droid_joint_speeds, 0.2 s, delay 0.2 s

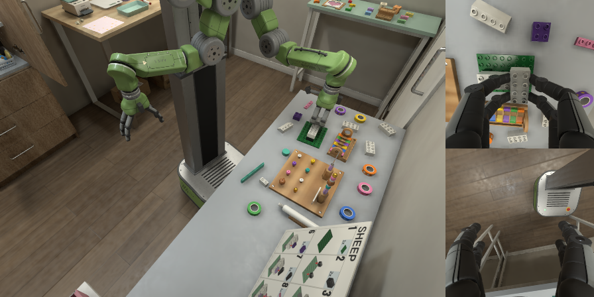R joints 98 -68 76 93 135 127 -54, 51 -406 102, 0 0 -100, 0 100 0, 126, tips 18 -74 147, 18 74 147, -18 74 147, -18 -74 147. L joints -4 -13 48 70 49 -133 -19, 472 169 65, 0 1 -100, -31 95 1, 24, tips 18 20 145, 18 -20 145, -18 -21 145, -18 20 145. Torso joints 827. Base. Camera 774 -641 786, -48 43 -76, 67 74 0

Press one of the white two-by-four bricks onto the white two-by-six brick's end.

[0.00, 0.00, 0.00, 0.00, 0.00, 0.00, 0.00, 0.00, 0.000, 0.000, 0.000, 0.000, 0.000, 0.000, 0.000, 0.000, 0.000, 0.000, 0.000, 0.000, 0.00, 0.00, 0.00, 0.00, 0.00, 0.00, 0.00, 0.93, 0.000, 0.000, 0.000, 0.000, 0.000, 0.000, 0.000, 0.000, 0.000, 0.000, 0.000, 0.000, 0.001, 0.000, 0.000, 0.00]
